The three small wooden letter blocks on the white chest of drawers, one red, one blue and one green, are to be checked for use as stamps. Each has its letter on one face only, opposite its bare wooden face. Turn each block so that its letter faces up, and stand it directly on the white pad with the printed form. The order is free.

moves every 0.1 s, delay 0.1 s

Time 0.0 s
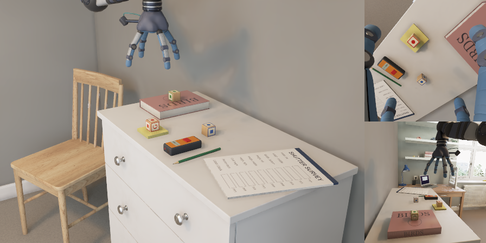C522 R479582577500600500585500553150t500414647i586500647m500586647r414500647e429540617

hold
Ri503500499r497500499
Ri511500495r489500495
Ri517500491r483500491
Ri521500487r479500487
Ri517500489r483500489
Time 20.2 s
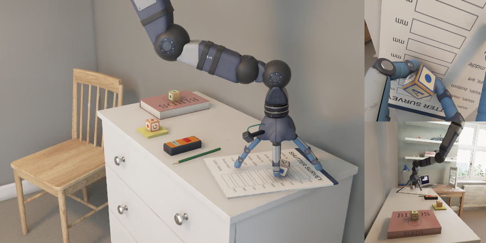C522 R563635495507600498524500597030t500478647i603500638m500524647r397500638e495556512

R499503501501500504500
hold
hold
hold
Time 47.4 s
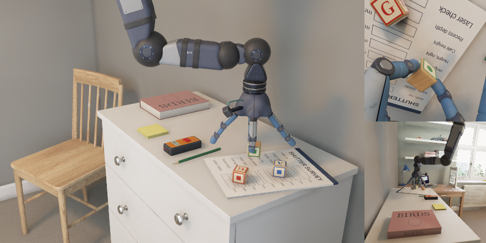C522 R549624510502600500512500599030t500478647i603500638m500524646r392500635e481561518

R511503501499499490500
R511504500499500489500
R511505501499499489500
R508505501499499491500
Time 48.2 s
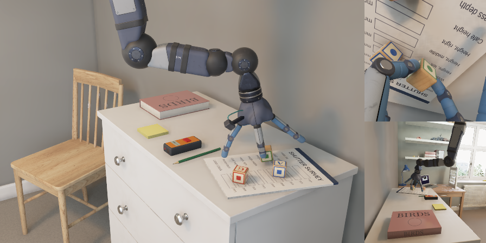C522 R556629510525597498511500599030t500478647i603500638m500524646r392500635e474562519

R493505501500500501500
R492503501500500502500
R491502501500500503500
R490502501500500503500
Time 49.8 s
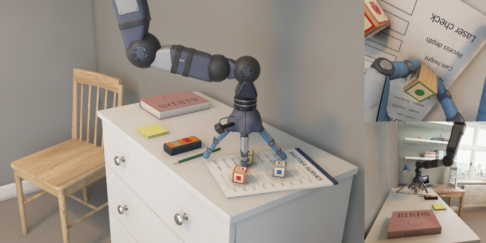C522 R544636511503600500511500599030t500478646i603500638m500524646r392500635e477562518

R500500500
hold
hold
R501500500500500501500t500503499m500496499r500500499
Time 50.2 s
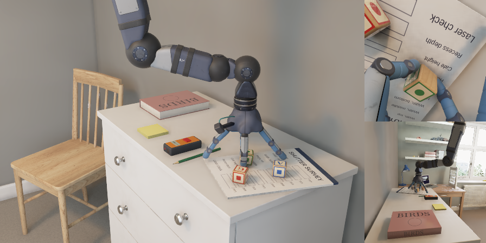C522 R544636511503600500511500599030t500478646i603500638m500524646r392500635e477562518

R501501500500500503500t500501500m500499500
Rt500499500m500501500
R500500500r498500498
Rt500499500m500501500
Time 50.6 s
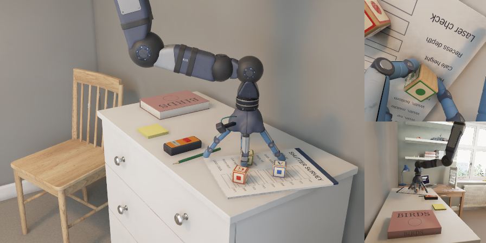C522 R544636511500600500511500599032t500477647i603500638m500525647r396500638e478562518

Rt500499500m500501500
Rt500497500m500503500
R500499500t500491500i504500498m500508500r494500496
R500496500i507500495m500508500r492500494
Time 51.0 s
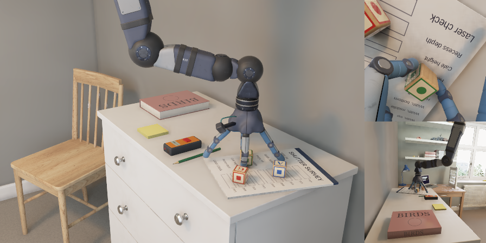C522 R544636511500600500511500599036t500475647i603500638m500527647r397500639e478562518

R500492501i508500494m500505500r494500495
R500490501i507500495m500501500
R499491501i505500496r494500495
R500495500r494500495
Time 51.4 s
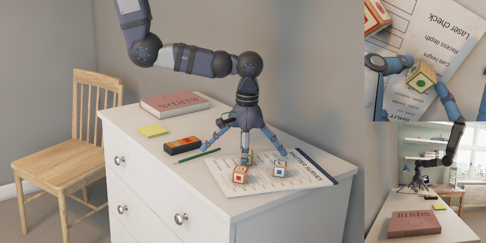C522 R544632512500600500511500599049t500467647i613500631m500533647r392500634e478562519

R500498500i501500499r495500496
hold
Ri502500498
Rt500502500m500498500
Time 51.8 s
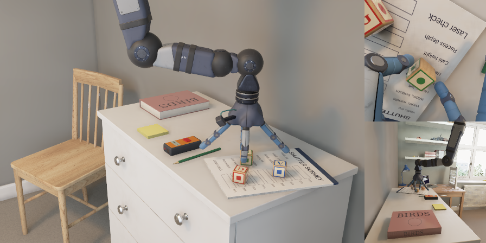C522 R544631512500600500511500599049t500467647i613500631m500532647r386500630e478562518

Rt500506500m500495500
hold
Rt500506500i502500498m500495500
Rt500506500m500495500
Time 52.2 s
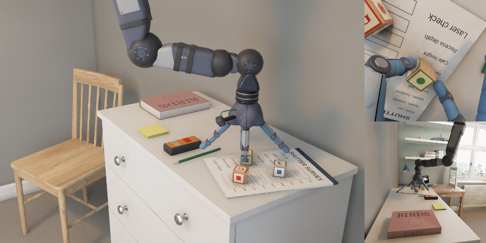C522 R544631512500600500511500599038t500473647i613500631m500528647r386500629e478562518

Rt500505500m500495500
Rt500506500m500495500
Rt500501499m500499499
Rt500504498i501500499m500495498r501500501
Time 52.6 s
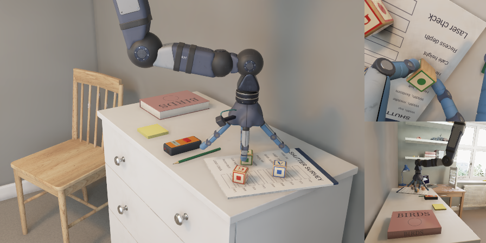C522 R544631512500600500511500599031t500478647i612500631m500525647r386500629e478562518

Ri499500501r503500503
R500499500i498500502m500494498r505500504
R500494500i498500502
R500488500r503500503
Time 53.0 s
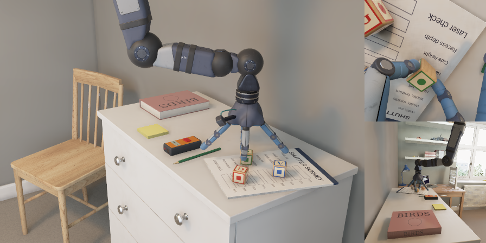C522 R544630512500600500511500599030t500478647i610500633m500524647r390500633e477562518

R500484500i498500501r505500503
R500483500
R500489500
Ri502500498r503500502
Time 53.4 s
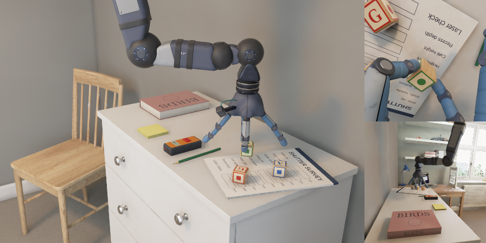C522 R544624512500600500511500599030t500478647i605500637m500524647r395500636e477562518

hold
R500500500
hold
R504500500500500497500
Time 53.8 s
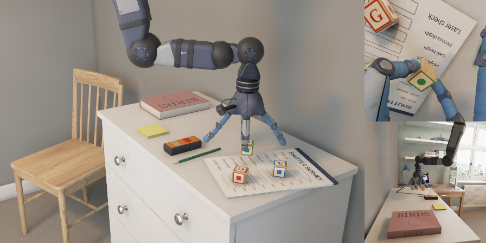C522 R544624512500600500511500599030t500478647i603500638m500524647r397500638e477562518

R509501499500500494500
R513503498499500492500
R515504498499500491500
R515504498499500490500
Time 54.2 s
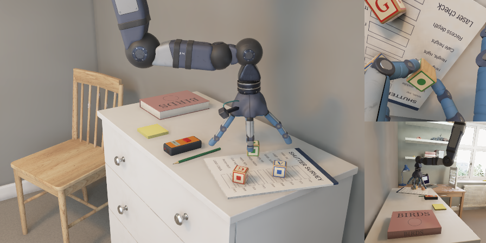C522 R549625511509600499511500599030t500478647i603500638m500524647r397500638e476562518

R515503498499500489500
R512504498499500491500
R508506499499500493500
R502509499
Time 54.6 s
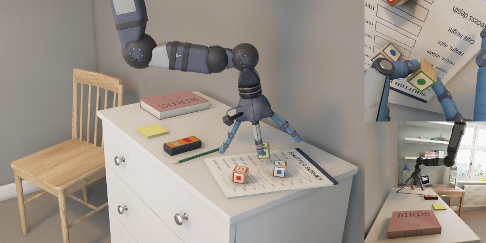C522 R555627510524597497511500599030t500478647i603500638m500524647r398500638e474562519

R496511500500500498500
R494509501
R492505501
R492502501500500501500
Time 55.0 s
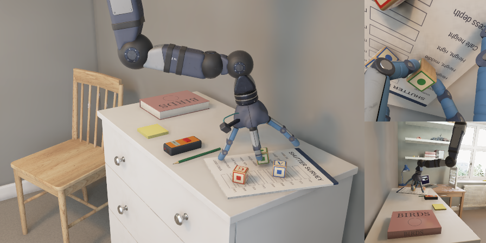C522 R553631510526597497511500599030t500478647i603500638m500524647r398500638e471563519

R491502501
R491502501500500502500
R490503501500500503500
R492503501500500503500
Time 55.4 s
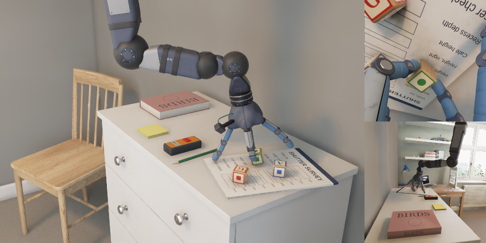C522 R549631511523597497511500599030t500478647i603500638m499524647r398500638e469563519

R492503500501500504500
R493504500501500505500
R494504500501500507500
R495505501501500508500
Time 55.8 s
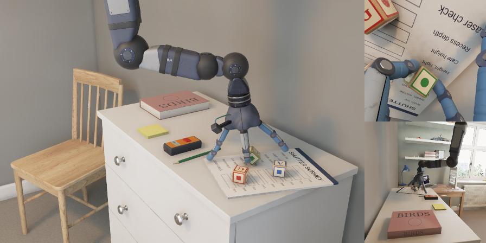C522 R546633511517599498511500599030t500478647i603500638m500524647r398500638e469563519

R497505500500500508500
R496505501500500508500
R497504501501500507500
R498503500
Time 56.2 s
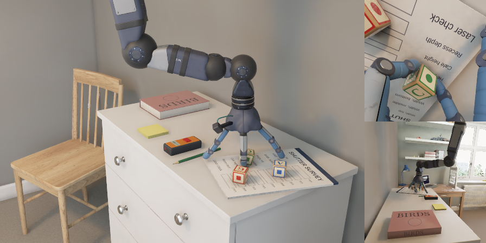C522 R544635511505600499511500599030t500478647i603500638m500524647r398500638e474562519

hold
hold
hold
R501500500500500502500t500503499i504500497m501495498
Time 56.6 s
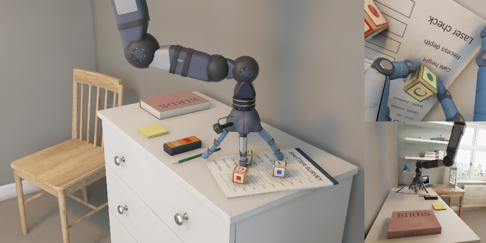C522 R543636511503600500511500599030t500478647i603500638m500524647r398500638e476562518

R501500500500500503500t500501500i501500499m500498500
Rt500499500i501500500m500501500
hold
Rt500499500m500501500
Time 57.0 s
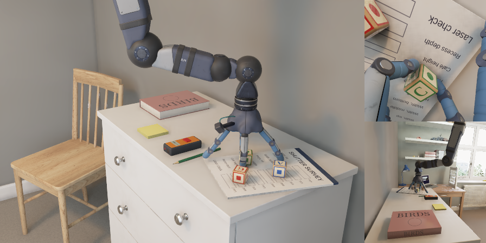C522 R543636511500600500511500599032t500477647i602500639m500525647r398500638e478562518

Rt500499500i501500500m500501500
Rt500497500m500503500
R500499500t500493500i503500498m500508500r496500497
R500492500t500492500i506500495r492500495
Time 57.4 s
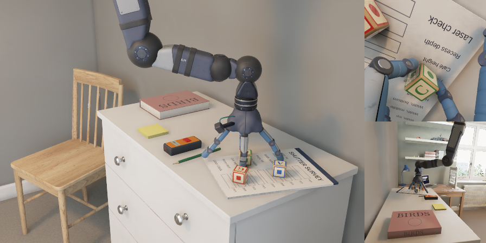C522 R543636511500600500511500599036t500475647i603500638m500527647r397500638e477562518

R500483500t500499500i505500496m501500500r491500494
R499473500t500499500i504500496m500501500r493500494
R495466500t500496500i504500497m500503500r496500496
R482464501t500491500i505500496m500508500r497500497
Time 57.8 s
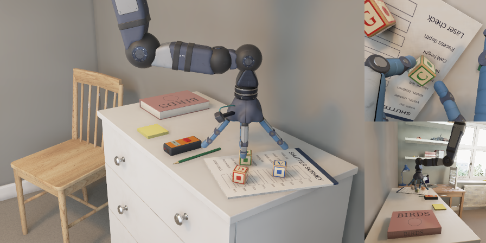C522 R543626511501600500511500599045t500470647i606500637m500531647r389500632e476562518

R470465503t500489500m500510500r498500498
R466469504t500491500i504500497m500509500
R470474503i504500497
R476480502i504500497
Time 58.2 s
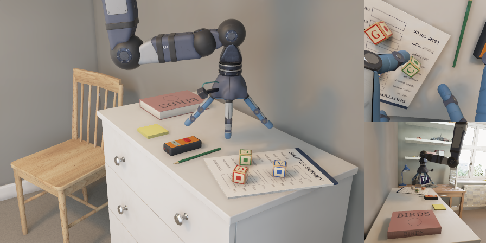C522 R531612513501600500511500599067t500458647i610500633m500541647r390500634e467563519

R483485502i504500496r498500498
R491492501
hold
hold
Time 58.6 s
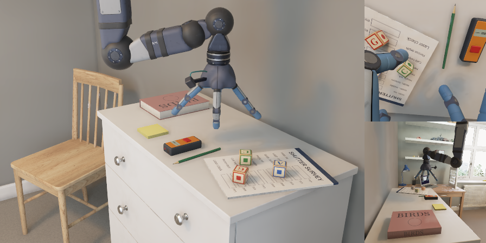C522 R525606513501600500511500599070t500457647i614500629m500543647r392500635e461564520

hold
hold
hold
hold
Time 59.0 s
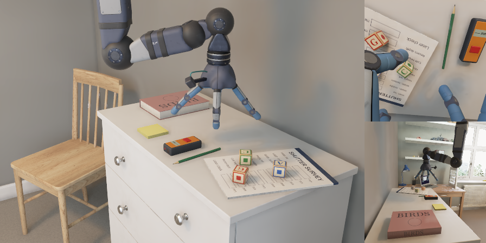C522 R525606513500600500511500599070t500457647i614500629m500543647r393500635e461564520

hold
hold
hold
hold
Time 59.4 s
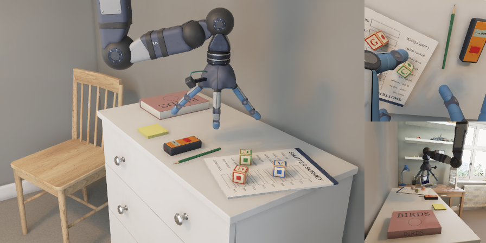C522 R525606513500600500511500599070t500457647i614500629m500543647r393500635e461564520

hold
hold
hold
hold
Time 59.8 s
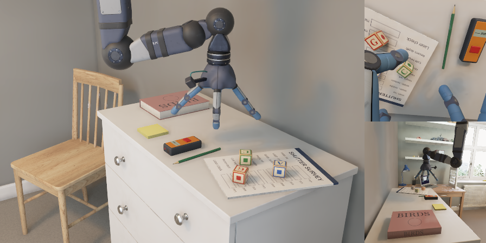C522 R525606513500600500511500599070t500457647i615500629m500543647r393500635e461564520

hold
hold
hold
hold
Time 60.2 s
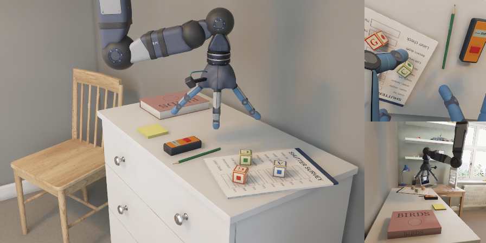C522 R525606513500600500511500599070t500457647i614500629m500543647r393500635e461564520

done
